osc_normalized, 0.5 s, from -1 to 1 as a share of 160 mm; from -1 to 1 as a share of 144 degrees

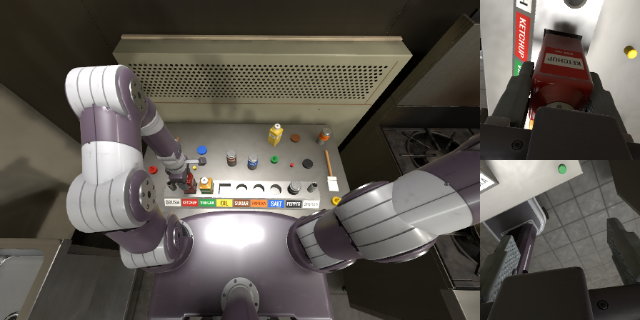R 164 -458 1073, 0 0 -100, -26 -97 0, 94. L 312 219 989, -1 1 -100, 100 -1 -1, 53. Base. Head 0 60. Camera 8 -1 1688, 50 0 -87, 0 -100 0

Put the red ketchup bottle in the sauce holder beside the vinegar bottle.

[0.000, 0.000, 0.000, 0.000, 0.000, 0.000, -1.00, 0.000, 0.001, -0.253, 0.001, 0.000, 0.000, -0.03, 0.000, 0.000, 0.000, 0.000, 0.000]
